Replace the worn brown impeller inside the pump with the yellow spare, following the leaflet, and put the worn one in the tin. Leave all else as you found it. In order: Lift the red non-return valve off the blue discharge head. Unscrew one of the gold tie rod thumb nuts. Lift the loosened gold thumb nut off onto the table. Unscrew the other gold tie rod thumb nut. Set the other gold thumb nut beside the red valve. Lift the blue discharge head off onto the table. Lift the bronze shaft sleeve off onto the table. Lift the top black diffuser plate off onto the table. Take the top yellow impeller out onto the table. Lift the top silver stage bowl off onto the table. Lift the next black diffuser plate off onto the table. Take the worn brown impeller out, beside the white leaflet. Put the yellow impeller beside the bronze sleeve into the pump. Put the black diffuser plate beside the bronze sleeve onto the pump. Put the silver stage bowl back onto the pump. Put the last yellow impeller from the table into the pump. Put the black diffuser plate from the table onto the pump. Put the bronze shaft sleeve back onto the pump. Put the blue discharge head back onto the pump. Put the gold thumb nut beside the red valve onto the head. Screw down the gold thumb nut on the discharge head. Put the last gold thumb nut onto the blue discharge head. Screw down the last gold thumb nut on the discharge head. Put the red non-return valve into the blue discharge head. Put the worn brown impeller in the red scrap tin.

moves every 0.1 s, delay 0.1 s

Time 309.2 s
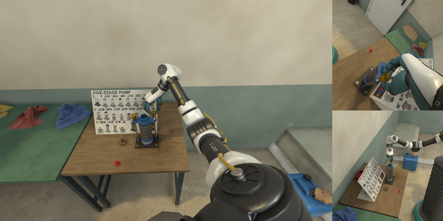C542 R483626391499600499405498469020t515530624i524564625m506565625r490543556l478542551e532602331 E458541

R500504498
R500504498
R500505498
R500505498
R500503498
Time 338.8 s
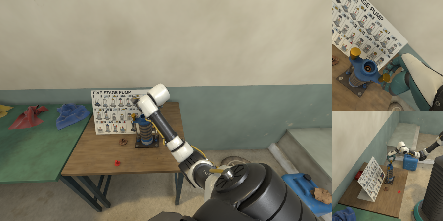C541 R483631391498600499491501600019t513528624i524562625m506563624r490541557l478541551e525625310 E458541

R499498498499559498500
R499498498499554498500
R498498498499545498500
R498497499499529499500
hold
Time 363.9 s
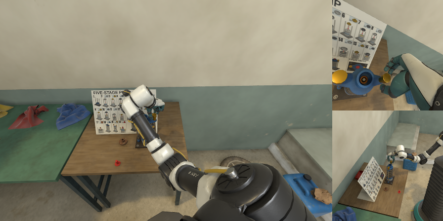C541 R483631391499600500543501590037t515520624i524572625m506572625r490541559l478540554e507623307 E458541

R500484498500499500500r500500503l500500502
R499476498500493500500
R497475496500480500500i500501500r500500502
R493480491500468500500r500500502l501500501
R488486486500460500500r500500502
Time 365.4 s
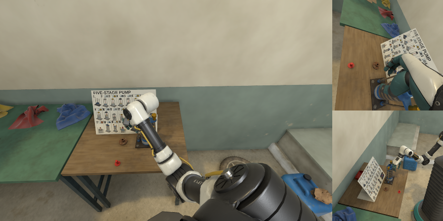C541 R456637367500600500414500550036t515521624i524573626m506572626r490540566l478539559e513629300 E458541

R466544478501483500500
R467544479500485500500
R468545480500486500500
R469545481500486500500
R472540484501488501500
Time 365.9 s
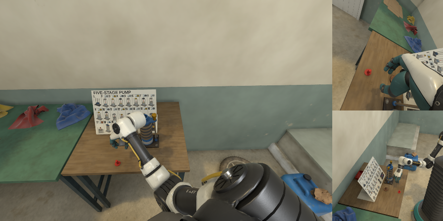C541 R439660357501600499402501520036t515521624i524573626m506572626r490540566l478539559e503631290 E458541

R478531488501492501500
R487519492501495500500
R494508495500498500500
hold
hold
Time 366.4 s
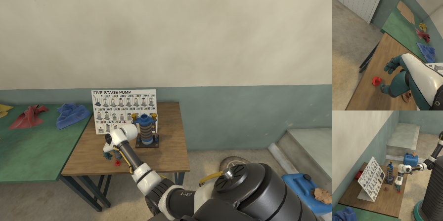C541 R430674352501600500400501507036t515521624i524573626m506572626r490540566l478539559e497630287 E458541

hold
hold
hold
R501498499
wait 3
R500507499t500501500i500498500m500499500
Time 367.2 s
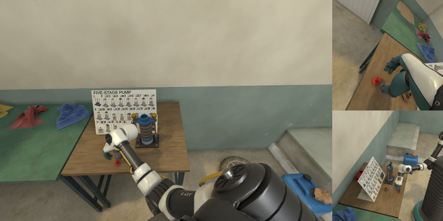C541 R430674352500600500400500507036t515521624i524573626m506572626r490540566l478539559e497630287 E458541

R500516499t500506499i500496499m500496499r500500498l501500499
R500521498t500505500i500495500m500495500r500501500l501500500
R500519498t500503500i500498500m500498500r500500499
R500512498t500504499i500497499m500498499r500500498l500501498
R500504499t500501500i500498500m500498500r500500501l500500501
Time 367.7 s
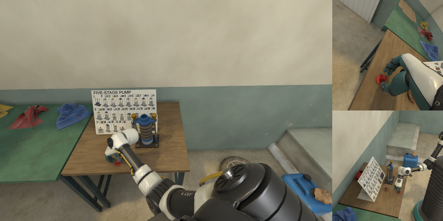C541 R430683352500600500400500507027t515526624i524568626m506568625r490540565l479539559e498630287 E458541

Rt500504499i500497499m500497499r500500499l500500499
Rt500499500i500501500m501500500r500500501l500500501
Rt500498501i500501500m500501500r500500501
Rt500501501i500497501m500496501l500500501
Ri500497501m500496501
Rt500505500i500495500m500495500
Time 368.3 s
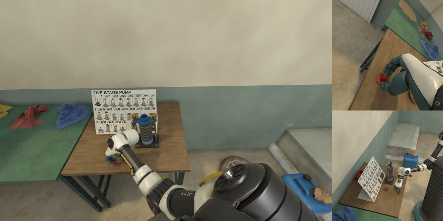C541 R430683352500600500400500507022t515528624i524565626m506565625r490540566l479539559e498630288 E458541

Rt500505500i500494500m500494500
Rt500504500i500494500m500494500
Rt500504500i500494500m500495500
Rt500504500i500494500m500494500
Rt500504500i500494500m500494500
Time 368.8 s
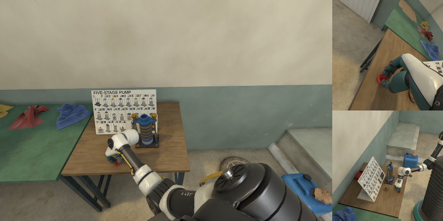C541 R430683352500600500400500507008t515534624i524557626m506557626r490540566l479539559e498630288 E458541

Rt500501499i500498499m500499499
Rt500506498i499497498m500499498r500500499l500500499
Rt501511496i499496498m499497497r500500497l501500497
Rt501511497
R500493499i499495498m500496498r500500497
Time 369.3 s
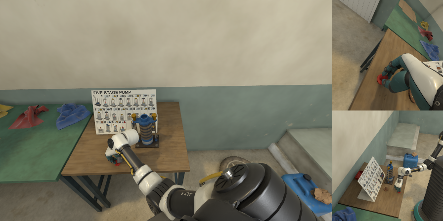C541 R430683352500600500400500507004t515536624i524555626m506555625r490540564l479539558e498630288 E458541

R501483499r500500497l501500498
R504470502i498494498l501500498
R510458507r500500497l500500498
R516450513500502500500r500500497l500500498
R520448516500505500500
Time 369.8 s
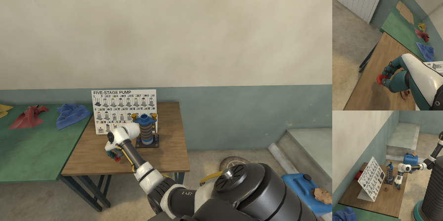C541 R433670354500600500400500508004t515536624i524556626m507554625r490540560l479539555e499630288 E458541

R523450518500508500500r500501497l500501498
R524451519500509500500
R526451520500508500500
R527452521500507500500r499501499l500501499
R528454522500508500500
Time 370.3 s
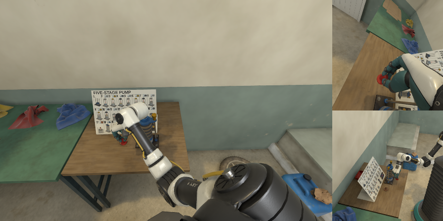C541 R446644365500600500402500522004t515536624i524556626m507554625r490541557l479541552e508628300 E458541

R528455524500509500500
R529457526500510500500i499493497r500502499l500501499
R530459528500510500500
R530468531500512499500
R530479536500514500500
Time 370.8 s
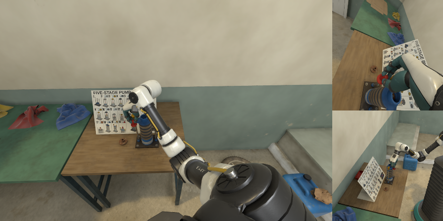C541 R459626377500600500407500536004t515536624i524555625m507554625r490543556l478542551e517621313 E458541

R526492534500514500500
R519502525500512500500
R510505513500509500500
R503503504
hold
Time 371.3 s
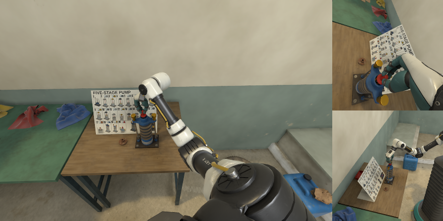C542 R469624390500600499416500554004t515536624i524555625m507554625r490543556l478542551e525616320 E458541

hold
hold
R500503499
R500507499
R500511499
R500511499501500500500
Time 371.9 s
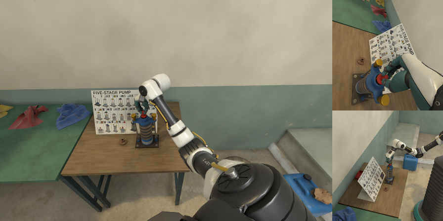C541 R469627390500600500416500554004t515536624i524555625m507554625r490543556l478542551e525617319 E458541

R500510499t502509497m499497499
R499507498
hold
R500500499
hold
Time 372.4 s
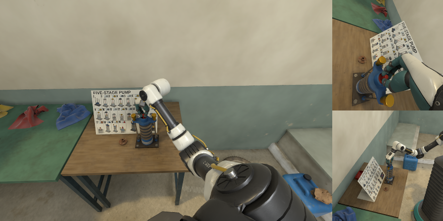C541 R469631390500600500416500554003t515536624i524555625m506554625r490543556l478542551e526618317 E458541

hold
Rt502508498i498494498m500498500
Rt501504499i499497499m500499500
Rt500501500i501500500m500500499
Rt500498500i500502500m500502500
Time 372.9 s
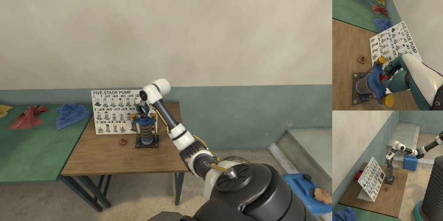C541 R469631391500600500416500554004t515536624i524555625m506554625r490543556l478542551e526618318 E458541

Rt500496500i500504500m500504500
Rt500489500i499512500m500513500r500499502l500499501
R499498498t500488500i499514500m500514500r500500504l501497503
Rt500491500i500510500r500499504l500499504
Rt500495500i500506500r500498506l500499503
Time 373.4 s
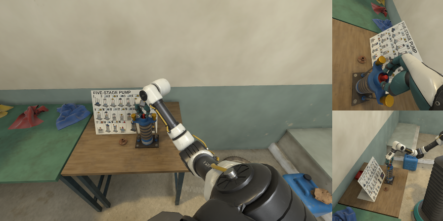C541 R469631391500600500416500554028t515525624i524568625m506567625r490542559l478540553e526618317 E458541

Rt500500501i500501500r500498505l501499505
Rt500501500i499499500r500499504
R500493499m501500500l501500504
R500483499i500499500r500500502l500500502
R493475500500504500500
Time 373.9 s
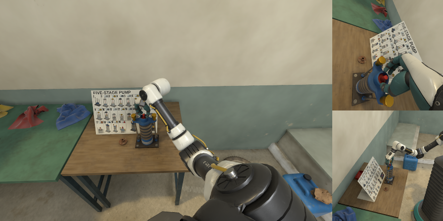C541 R469629391500600501416500554030t515524624i523569625m506570625r490540565l479539559e525618318 E458541

R481475502500510500500
R466482505500516500500
R454490508500519500500
R447502507500519500500
R447514504500518499500
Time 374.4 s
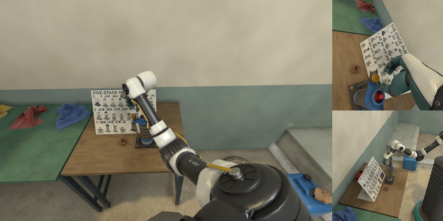C541 R455622394499600500430500572030t515524624i524569625m507570625r490540566l479539560e508615318 E458541

R453527499501516499500
R460538494501513500500
R469547491501510500500
R477552490501508500500
R483555491501507500500
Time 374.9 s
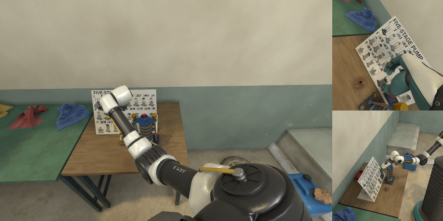C541 R435639393500600500449500586030t515525624i524569625m507570625r490540566l479539560e488612308 E458541

R487556493501505500500
R491557494500504500500
R495557496
R497550497501502501500
R498537498501501501500
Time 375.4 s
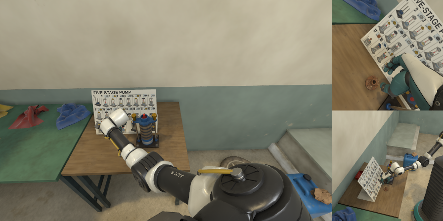C541 R429670391500600500455500589030t515525624i524569625m507570625r490540566l479539560e486614304 E458541

R500521498
R500508498
hold
hold
R500497499
hold
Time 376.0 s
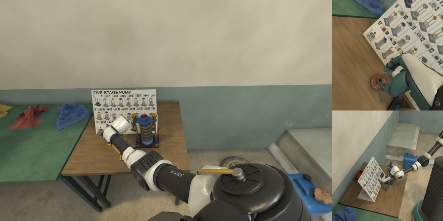C541 R429676390500600500456500590030t515525624i524569625m507570625r490540566l479539560e485613304 E458541

hold
hold
R500497499
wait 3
R501507498t500499500
R501516498
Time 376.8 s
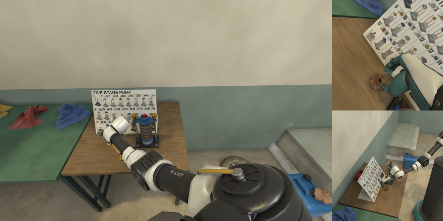C541 R429676390500600500456500590030t515524624i524569625m507570625r490540566l479539560e485613304 E458541

R502521498
R501518499
R501511498
R500503498
hold
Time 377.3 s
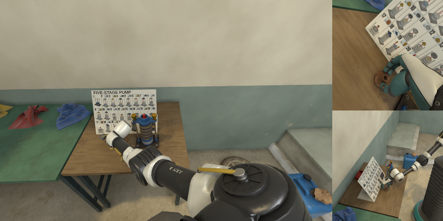C541 R429685390500600500456500590031t515524624i524569625m507570625r490540566l479539560e484610306 E458541

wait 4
R500498498
hold
hold
Rt500511500i500488500m500489500
Rm500488500
Rt500511500i500494500
